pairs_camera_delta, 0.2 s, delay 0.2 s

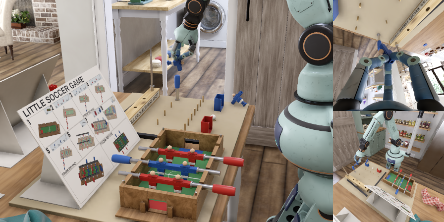R 49 -218 1603, -24 66 71, -91 -40 6, 7, tips 0 -7 145, 13 6 146, -12 6 146. Base. Camera 661, -2 -92 -39

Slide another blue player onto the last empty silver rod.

position x=-58 y=-73 z=+30 rotation rx=-6.4 ry=+2.0 rz=+1.8 grip=-7 thumb thumb_x=+0 thumb_y=+5 thumb_z=-3 index index_x=-11 index_y=-5 index_z=-6 middle middle_x=+11 middle_y=-5 middle_z=-6 | base forward=+0 left=+0 turn_left=+0.0
